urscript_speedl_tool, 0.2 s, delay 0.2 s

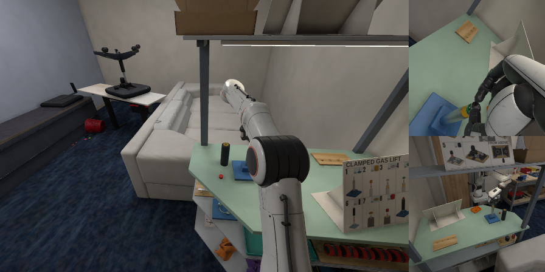R 248 470 650, -1 100 -7, 100 1 -5, 6, tips 25 46 155, 26 83 157, 9 63 92, -14 60 82, -31 58 74. Base. Camera 692, 0 56 83, 100 0 0

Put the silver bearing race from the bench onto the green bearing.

speedl(in_tool([0.002, -0.001, 0.021, 0.00, 0.00, 0.00]), a=5)
rq_move(255)
set_thumb([0.000, 0.000, 0.000])
set_index([0.000, 0.000, 0.000])
set_middle([0.000, 0.000, 0.000])
set_ring([0.000, 0.000, 0.000])
set_little([0.000, 0.000, 0.000])
set_base([0.000, 0.000, 0.00])
